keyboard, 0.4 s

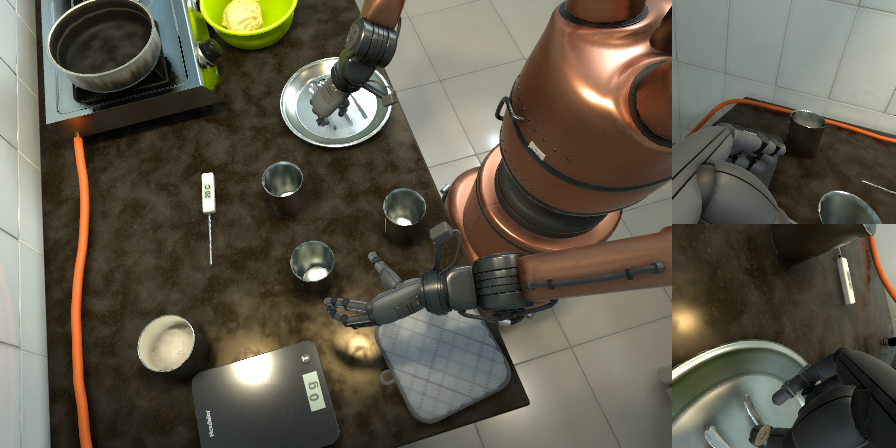R -39 835 637, 7 94 33, -87 22 -44, 12, tips 14 22 105, 13 58 105, 6 37 55, -9 36 49. L -3 706 235, -65 50 57, 66 0 75, 81, tips 13 10 103, 18 -87 105, 3 -90 106, -11 -90 102. Camera 872, -4 91 42, 100 4 0

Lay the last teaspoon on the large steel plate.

R> d15 r62 w5 z5 thumb 0 1 0 middle -1 0 6 ring 0 -1 5
